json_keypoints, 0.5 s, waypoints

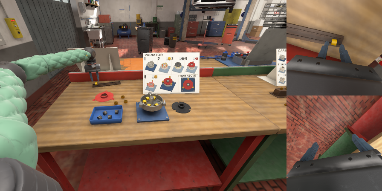R 661 -558 224, 0 0 -100, 0 100 0, 110. L 749 865 58, 0 0 -100, -71 70 0, 36. Head 31 32. Camera 138 47 503, 72 43 -54, 51 -86 0
{"right": {"points": [661.5, -557.5, 343.8, 661.2, -622.6, 223.9, 661.2, -492.6, 223.7]}, "left": {"points": [748.9, 865.7, 178.0, 728.7, 884.8, 58.0, 768.4, 845.7, 58.0]}, "head": [0.536, 0.560]}

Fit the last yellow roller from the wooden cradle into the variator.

{"right": {"points": [659.7, -559.1, 344.3, 659.4, -624.0, 224.2, 659.5, -494.0, 224.3]}, "left": {"points": [752.6, 866.8, 172.8, 733.1, 887.0, 52.9, 772.6, 847.6, 52.8]}, "head": [0.535, 0.560]}
